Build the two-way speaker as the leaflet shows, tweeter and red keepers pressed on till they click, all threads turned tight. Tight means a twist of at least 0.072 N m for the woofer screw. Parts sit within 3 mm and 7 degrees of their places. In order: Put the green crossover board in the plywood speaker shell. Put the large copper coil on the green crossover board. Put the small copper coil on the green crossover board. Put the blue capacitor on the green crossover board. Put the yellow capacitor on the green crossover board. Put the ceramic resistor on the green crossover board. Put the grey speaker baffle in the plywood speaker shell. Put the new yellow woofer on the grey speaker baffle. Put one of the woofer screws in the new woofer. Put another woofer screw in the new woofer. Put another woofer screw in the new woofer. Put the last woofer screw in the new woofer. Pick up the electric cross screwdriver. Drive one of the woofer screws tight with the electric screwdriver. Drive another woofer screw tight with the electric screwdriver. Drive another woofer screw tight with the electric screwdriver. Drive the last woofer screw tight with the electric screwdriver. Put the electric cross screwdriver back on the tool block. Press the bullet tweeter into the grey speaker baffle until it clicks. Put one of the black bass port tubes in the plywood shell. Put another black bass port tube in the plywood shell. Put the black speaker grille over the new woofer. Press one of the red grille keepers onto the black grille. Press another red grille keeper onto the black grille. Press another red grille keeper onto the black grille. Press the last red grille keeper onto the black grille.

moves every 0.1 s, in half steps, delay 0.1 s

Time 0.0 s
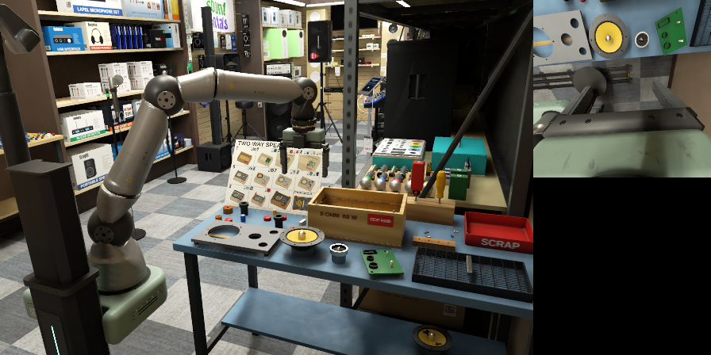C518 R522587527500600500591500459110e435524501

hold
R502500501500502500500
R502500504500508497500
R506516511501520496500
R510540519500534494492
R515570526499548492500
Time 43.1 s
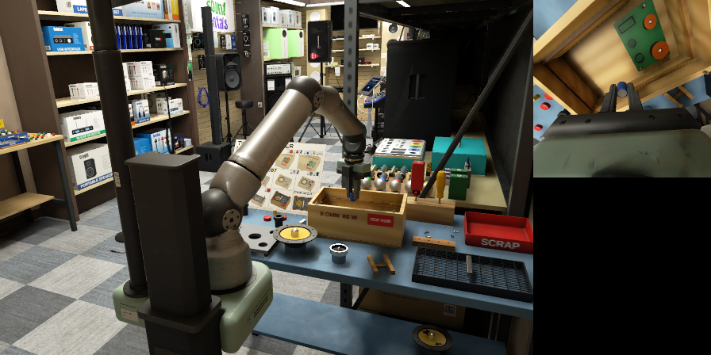C518 R571629580500600500567500426019e521529516

R558566478500490500500
R536572486500494500500
R518570492
R507554498
R502534501
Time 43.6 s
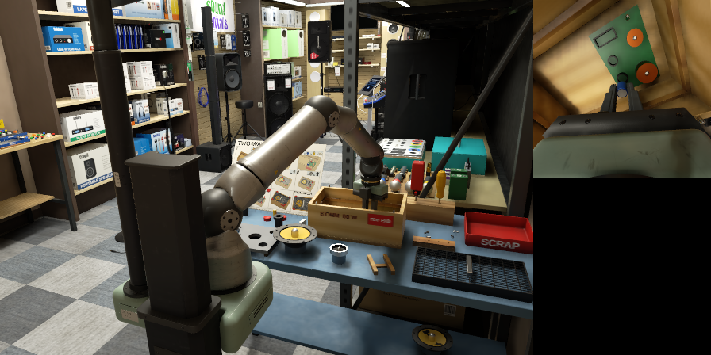C518 R583647576499600500572500430019e532542516

R499516502
hold
R498500499
hold
R500500500
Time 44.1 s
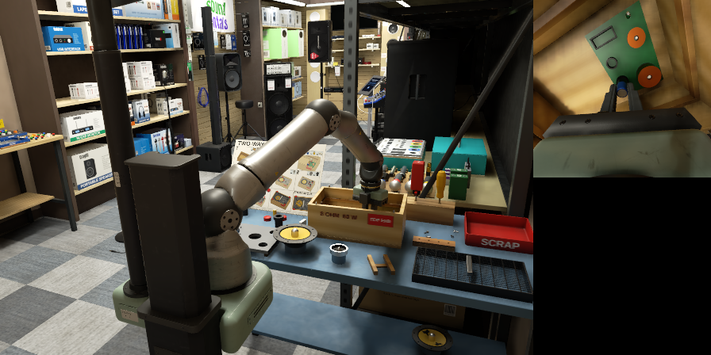C518 R583650576500600500572500430019e533545517

R502506501
R500512500
R501518498
R501522498
R500518500
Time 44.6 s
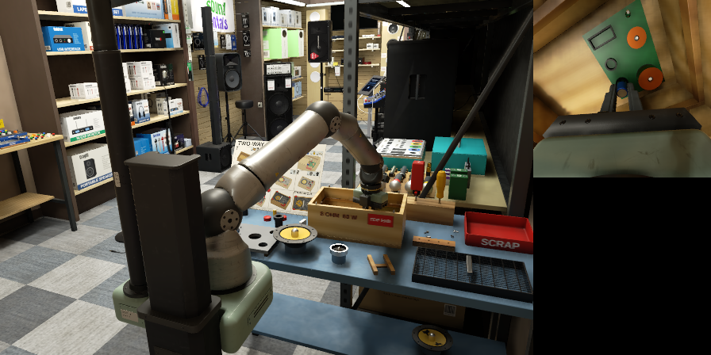C518 R583653576500600500572500430019e533546518

R500512500
hold
R500502500
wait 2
R500502500500500500510
R500502500500500500508
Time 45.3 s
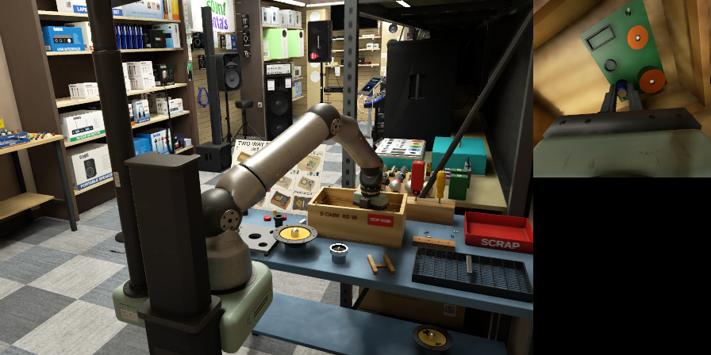C518 R583655576500600500572500430019e534547518

hold
hold
hold
hold
R500482500
R499462502500498500504
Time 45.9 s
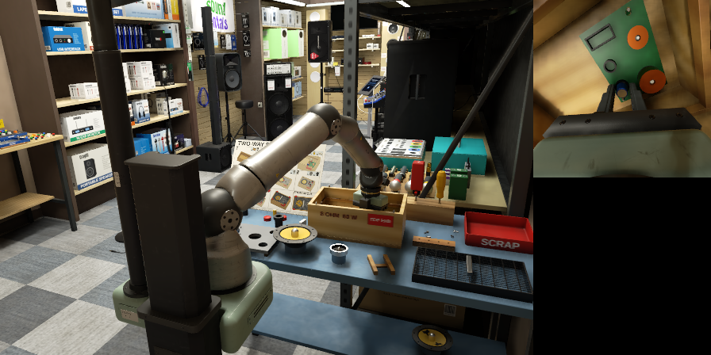C518 R583655576500600500572500430027e534548518

R493436505
R484422510500496500500
R464420524500492500500
R443430538500486500500
R426440550500482500500
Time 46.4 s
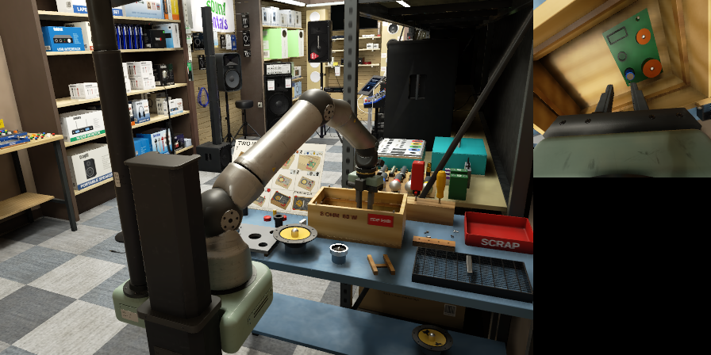C518 R577637580500600500575500434031e529538516

R418446553500480500504
R415452556499480502500
R414458558497478500500
R412470559500478500500e466492521
R408482561500478500500e469498524
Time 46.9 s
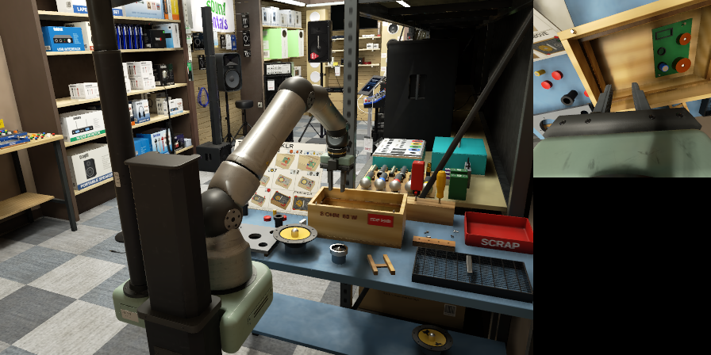C518 R554623595500600500587500450035e517530521

R408494561500478500500
R406500564500476500500
R408510561500478500500
R411522558500478500500
R416542555500480500500
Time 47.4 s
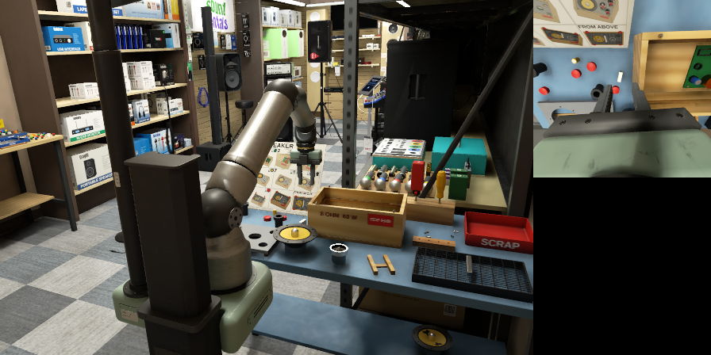C518 R529623612500600500595500470035e507531529

R422558551502482501500
R426566550502482501500
R427568548500482500500
R433570545500484500500
R445566537500486500500
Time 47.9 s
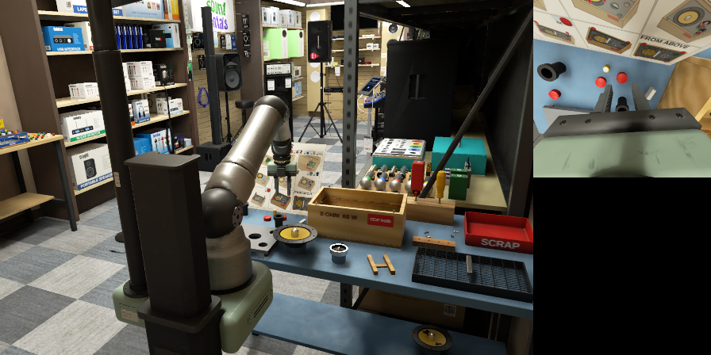C518 R507640625500600499599500487035e499543542

R465550523500490500500
R481534513
R493516505
R499504502
hold
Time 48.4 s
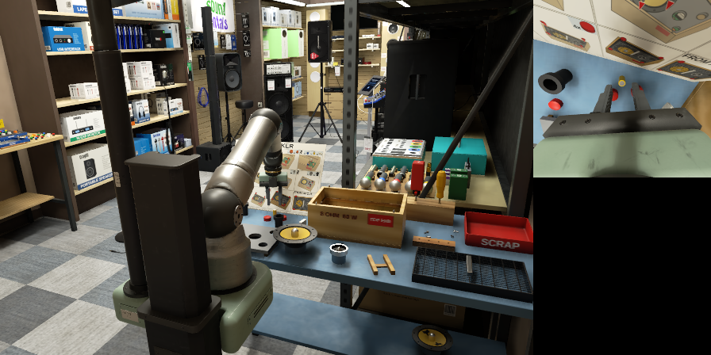C518 R501650630500600499600500493035e495553548

hold
R500510500502498501500
R498520499
R500534497
R500540500
R500534500501500498500
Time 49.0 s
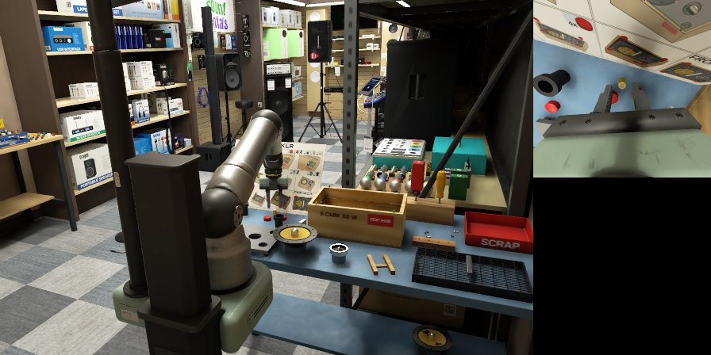C518 R501654630499600500600501494035e496555549

R500522500
R500510500
hold
R500500500
R500500500500500500465
